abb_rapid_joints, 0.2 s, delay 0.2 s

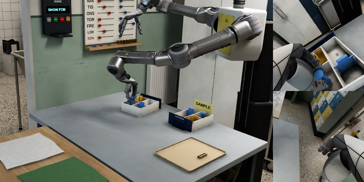R joints 80 66 -55 103 -110 83 -126, 636 -203 409, 0 0 -100, 100 0 0, 104, tips 9 -10 133, 25 112 135, 7 113 135, -11 113 131. L joints 66 15 -54 45 98 -94 -102, 664 49 70, -2 0 -100, 75 66 -1, 11, tips 16 -35 134, 26 -63 135, 7 -60 135, -11 -46 61. Torso joints 860. Base. Camera 924 1846 676, -15 -94 -29, -99 15 3
T_ROB_R: MoveAbsJ [80.2,66.3,-54.7,103.4,-109.7,82.9,-125.8], vmax, fine, tool0;
T_ROB_R: g_MoveTo 103.7;
T_ROB_R: Set_thumb [8.8,-10.0,133.1];
T_ROB_R: Set_index [24.9,112.2,134.9];
T_ROB_R: Set_middle [6.5,112.7,135.3];
T_ROB_R: Set_ring [-11.4,113.1,131.3];
T_ROB_L: MoveAbsJ [66.0,15.2,-54.0,45.0,97.5,-93.9,-102.0], vmax, fine, tool0;
T_ROB_L: g_MoveTo 10.6;
T_ROB_L: Set_thumb [16.0,-34.7,133.8];
T_ROB_L: Set_index [25.9,-62.9,135.3];
T_ROB_L: Set_middle [6.8,-60.2,135.1];
T_ROB_L: Set_ring [-10.7,-46.1,60.6];
Set_torso [860.4];
Set_base [0.0,0.0,0.0];

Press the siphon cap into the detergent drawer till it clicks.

T_ROB_L: MoveAbsJ [66.0,13.8,-54.1,41.8,96.9,-93.5,-104.1], vmax, fine, tool0;
T_ROB_L: g_MoveTo 0.0;
T_ROB_L: Set_thumb [16.4,-44.9,131.1];
T_ROB_L: Set_index [24.7,-56.1,133.4];
T_ROB_L: Set_middle [6.5,-56.9,133.2];
T_ROB_L: Set_ring [-10.7,-45.4,61.3];
Set_base [0.1,0.0,0.0];
